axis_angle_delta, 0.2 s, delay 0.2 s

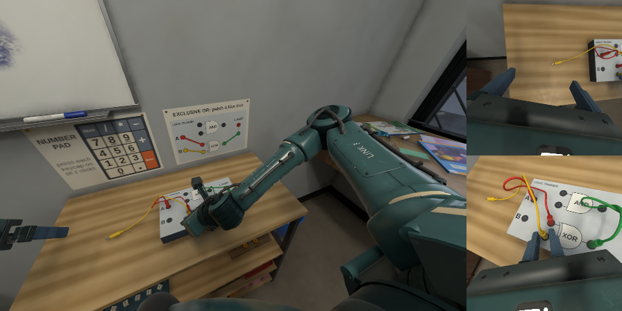R 427 -24 848, 59 37 -72, 52 -86 -1, 19. L 431 296 961, 48 -13 -87, -27 -96 0, 110. Base. Camera 110 -34 1288, 75 -32 -58, -39 -92 0

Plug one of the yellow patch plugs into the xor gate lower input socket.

right position: 0.0 0.0 0.2; rotation: -0.55 0.83 0.00 1.8; gripper: 0.0
left position: 0.0 0.0 0.0
base: 0.0 0.0 0.0
